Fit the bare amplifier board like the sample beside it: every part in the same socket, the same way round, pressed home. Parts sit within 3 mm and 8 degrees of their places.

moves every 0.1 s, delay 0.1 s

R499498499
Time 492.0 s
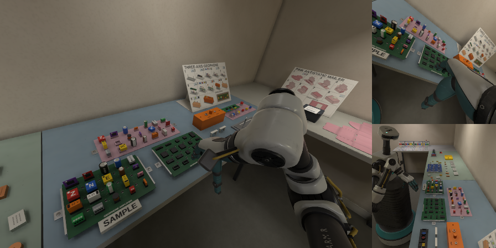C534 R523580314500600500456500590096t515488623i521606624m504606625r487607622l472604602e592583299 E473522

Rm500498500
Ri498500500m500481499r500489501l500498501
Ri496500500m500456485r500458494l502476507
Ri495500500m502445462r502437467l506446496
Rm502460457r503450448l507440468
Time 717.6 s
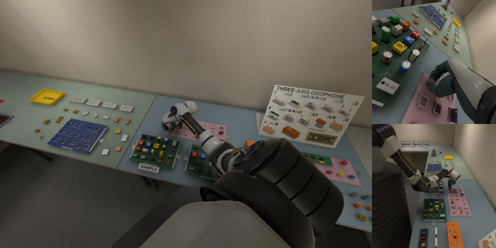C552 R476675380496600501403496523010t515534624i523559625m507558626r491540560l479539555e537621305 E459552

R517475475500483500500r500500497l500501498
R526478461500473500500
R532484451499466500500
R536489447499463500500r499501499l500501498
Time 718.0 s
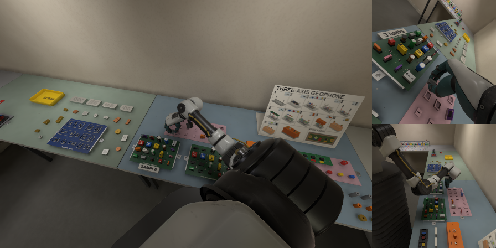C552 R486667365497600500401497487010t515534624i523559625m507558626r491540558l479540553e554619304 E459552

R536491446499463500500
R535494446499462500500
R535496446499462500500r500501499
R535498447499462500500
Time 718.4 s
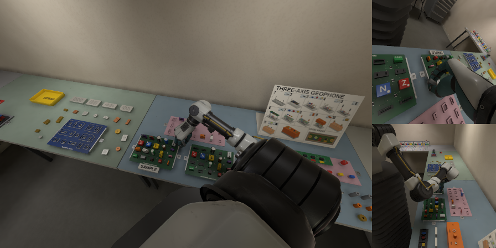C552 R501664342497600499423497437010t515534624i523559625m507558626r490541557l478541551e571612301 E459552

R535500447499463500500
R533504449498464500500i500496499r500502499l500501500
R530509454499467499500
R521515466499476499500
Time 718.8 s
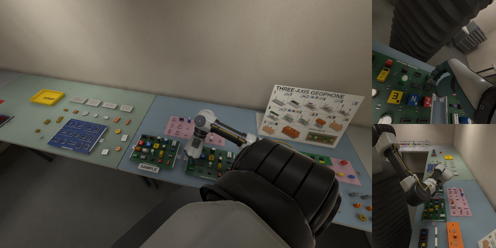C552 R516667321498600497465497406010t515534624i524559625m507558626r490543556l478542551e579610294 E459552

R512517481499487500500
R504511492499495500500
hold
R499500500
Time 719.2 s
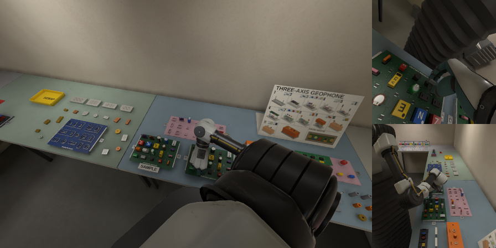C552 R519671316499600496477496403010t515534624i524559625m507558626r490543556l478542551e578613289 E459552

hold
hold
R498500499500498500500
R497501500500497500500
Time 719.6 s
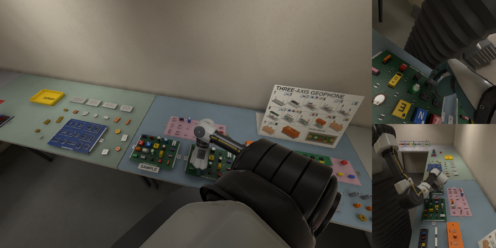C552 R519672316499600496478496403010t515534624i524559625m507558626r490543556l478542551e577614288 E459552

R498501500
R499501500
R499503500
R499504499
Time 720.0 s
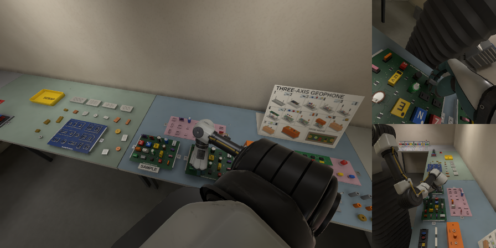C552 R519673316499600496479496402010t515534624i524559625m507558626r490543556l478542551e575616287 E459552

R499503499
hold
hold
R500504499t502520493i498492498m499490496r500499501l501499501
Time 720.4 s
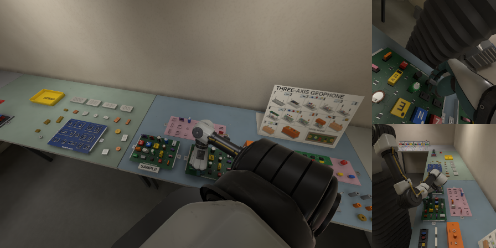C552 R519673316499600496479496402009t515534624i524559625m507558625r490543556l478542551e575616287 E459552

R500507499t504531486i497486495m498485493
R500509499t505534483i497484493m498483491
R500509499t504534483i497483493m499482491r499501500
R499509499m502482491l500501499
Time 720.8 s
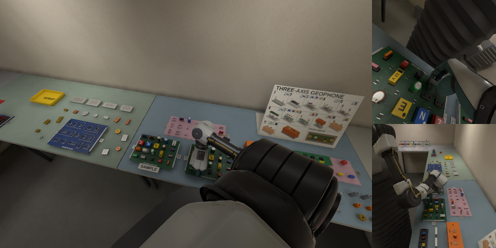C552 R519675316499600496480496402007t515535624i523558625m502557625r490542557l479541552e574617287 E459552

R499511500i498483493r500501499
hold
hold
R499505500
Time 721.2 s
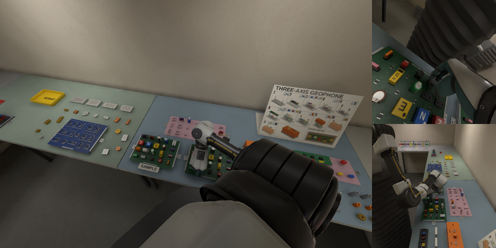C551 R519675317499600496480496402007t514535623i523558625m502557625r490543556l478542551e574617287 E459552

R499500500t504526489i498487495m503486493
R499500500t501509497i500495498m501495498
Rt500499500i500501500m499501500
Rt500497500i500503500m498502500
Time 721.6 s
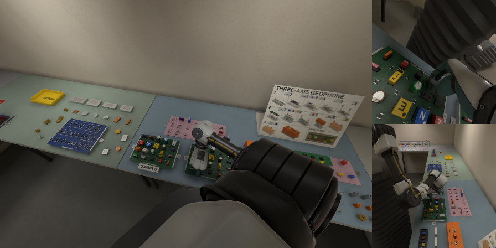C552 R519675316499600496479496402010t515534624i523559625m503558625r490543556l478542551e574617287 E459552

hold
hold
R499497500
R498484503500503500500
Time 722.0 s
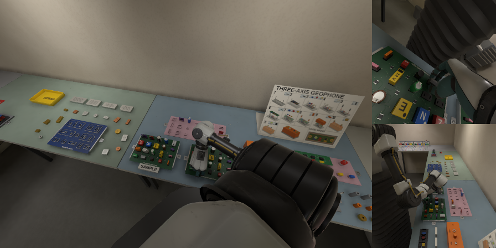C552 R519675316499600496479496402014t515532623i523562625m502560625r490543556l478542551e574617286 E459552

R497471508500509500500
R493470521500523500500m499499499
R489475533500536500500t500499500m501501499r500499502l500499501
R487482540499543500500t500499501i501501500m502502500r500498506l501498505
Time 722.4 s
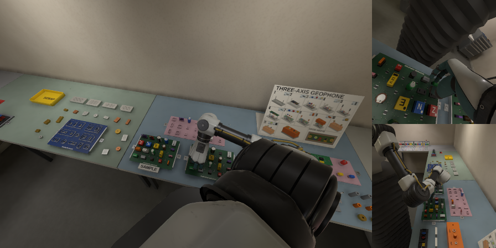C552 R517664325498600497450496414014t515532623i523562625m502560625r490543556l478542551e586600300 E459552

R486488542499545501500m502503501r500499504l500498504
R486493542500546501500m502502500r500497504l501498504
R486496542501547500500m502501500r500498504l501498503
R485498541501546501500l501499503
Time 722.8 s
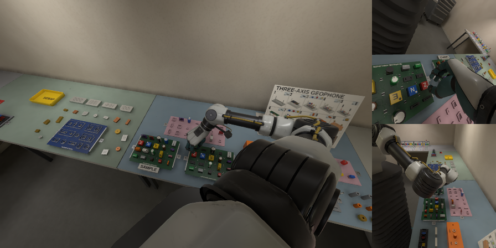C552 R511661342497600498407496465017t515531624i524563625m505563625r490540563l479539556e592585307 E459552

R486499541501545501500m501500500
R486501541501545501500r500500502l500500501
R486501541501544501500l500500501
R485502541501545501500r500501501
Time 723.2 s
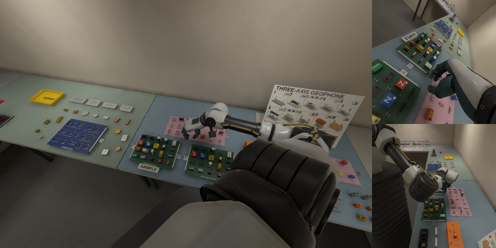C552 R506661361495600501405495529017t515531624i524563625m506563625r490539565l479538558e588597300 E459552

R485503541501545500500l500501501
R486504541501545500500
R485505543501547500500
R485506542501546499500
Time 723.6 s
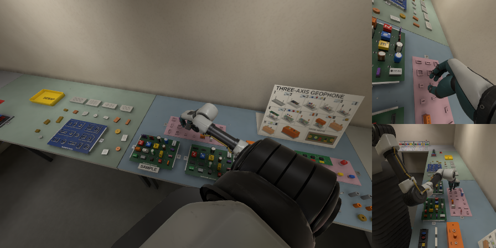C552 R501663379496600504444495583017t515531624i524563625m506563625r490540566l479539559e564620293 E459552

R485507541501546499500
R486508539501544499500
R486509536501540499500
R489509527501531499500
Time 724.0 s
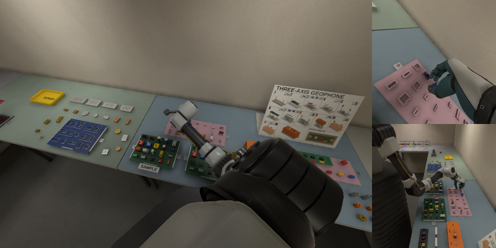C552 R496667396499600505504495600017t515531624i524563625m506563625r490540566l479539559e533625298 E459552

R492509517501521499500
R496505507501510499500
hold
hold
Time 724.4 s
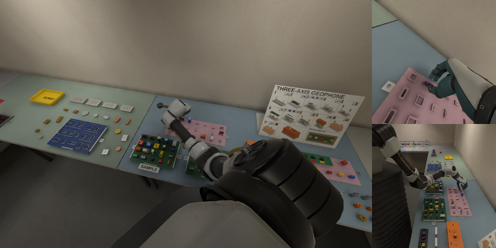C552 R494670401501600506523494597017t515531624i524563625m506563625r490540566l479539559e524623302 E459552

hold
R500508499
R500516499501499500500
R500514498
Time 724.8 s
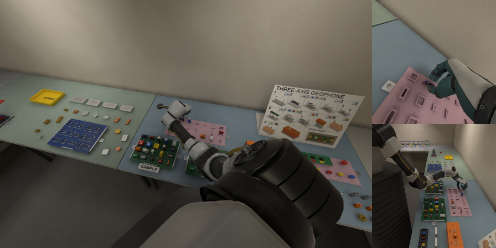C552 R494674401501600506523494597017t515531624i524563625m506563625r490540566l479539559e523623301 E459552

R500508498t500505500i500495500m500496500
hold
R500499499t500505500i500495500m500495500
Rt500505500i500495500m500495500
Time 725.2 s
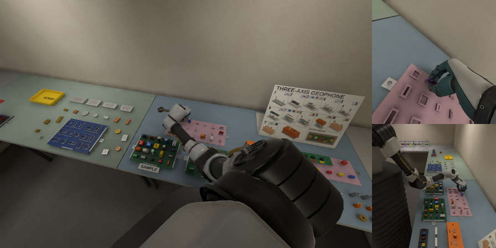C552 R494676401501600506522493597008t515536624i524558625m506559625r490540566l479539559e523623301 E459552

Rt500505500i500495500m500495500
Rt500505500i500495500m500495500
Rt500501500i500499500m501500500
Rt501506498i499498499m500499499
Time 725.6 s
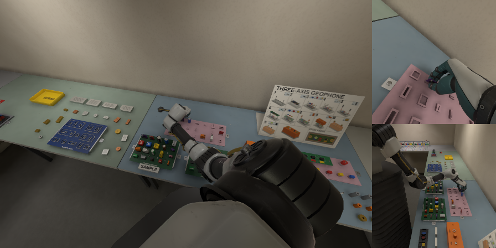C552 R494676401501600507522493597002t515538625i524555626m506555626r490540566l479539559e523623301 E459552

Rt501511496i499496498m500497498r500500497l500500498
Rt501513495i498494497m499494497l501500497
Rt501511496r500500497
Rt501511496i498493498m500493497r500500497l501501497
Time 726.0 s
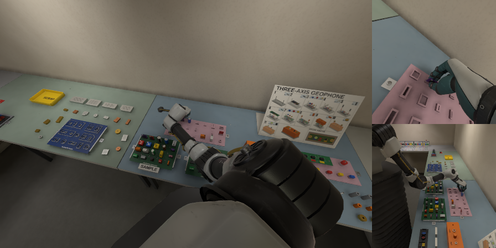C552 R494676401501600506522493597000t515540624i523555625m506555625r490540563l479539557e523623301 E459552

R500497499i499493498m500494497
R500493499r500500497l500500498
R501488496r500500497l500500498
R507483482
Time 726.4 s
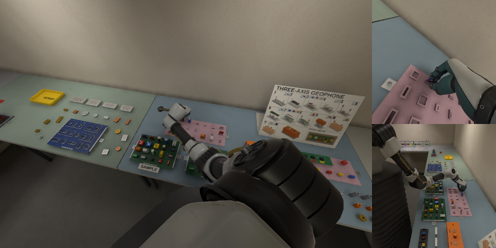C552 R494674401501600507522493597000t515539624i524554626m506555625r491540559l479540554e524624301 E459552

R513481466t502512496r500501497l500501498
R519483450
R523487440
R525492435r499501499l500501499
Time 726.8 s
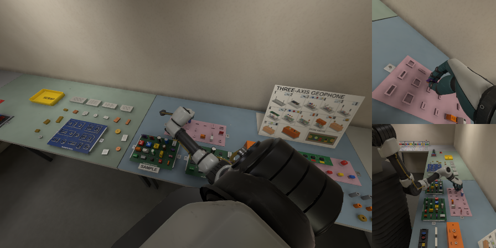C552 R502668382501600507522493597000t515539624i524554626m506555625r491541557l479541552e538630285 E459552

R525495435
R524499438499501500500
R522502442
R515507458
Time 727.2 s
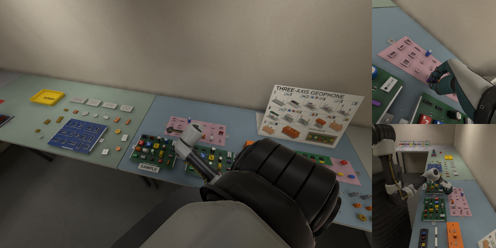C552 R512667356501600507523493597000t515539624i524554626m506555625r490542556l478542551e552630263 E459552

R509512474
R504509489
hold
hold
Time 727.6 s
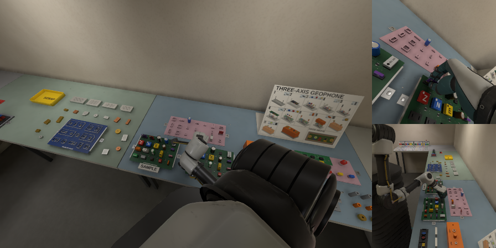C552 R515671349501600506523493597000t515539624i524554626m506555625r490542556l478542551e555629256 E459552

R498499500
hold
R498500500
hold
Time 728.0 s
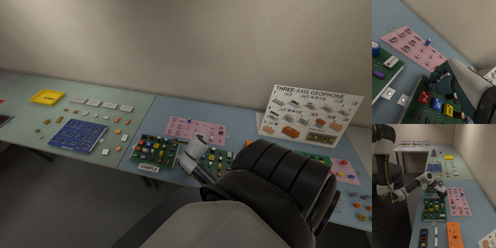C552 R515671349501600506523494597000t515539624i524554626m506555625r490542556l478542551e554629256 E459552

R499501501
R499501500
R499503500
R499504499
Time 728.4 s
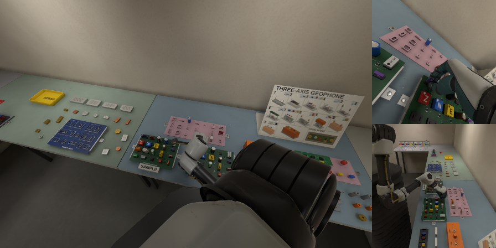C552 R514672349501600506523494597000t515539624i524554626m506555625r490542556l478542551e554629256 E459552

R499503499
hold
hold
R499504500t502515494i498492497m499494497r500501500
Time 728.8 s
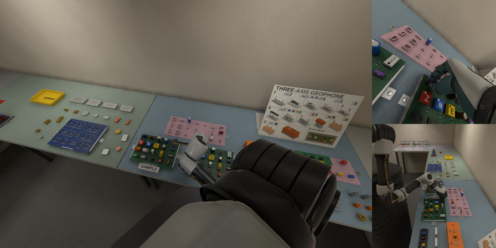C551 R515672349501600507523493597000t515539624i524554626m506554625r490542556l478542551e554629256 E459552

R500506500t503525489i497488495m499489495
R500507499t504532484i496484493m499485493
R500509499i496483492m499485492
R500509499t505532484
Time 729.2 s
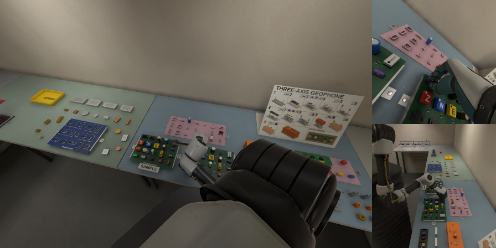C551 R515674349501600507523493597000t514540624i522553625m507553625r490543556l478542551e554629256 E459552

R500510498
R500510498
hold
hold
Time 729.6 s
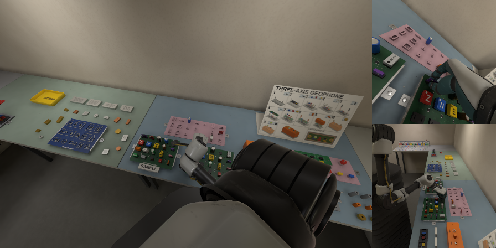C551 R515674350501600508523492597000t515540624i522553625m509553624r490543556l478542551e554629256 E459552

R500505499
R499500499t503525489i498488495m497489495
R499500499t501509497i500496498m499496498
Rt500499500i500501500m500501500
Rt500497500i500503500m501503500
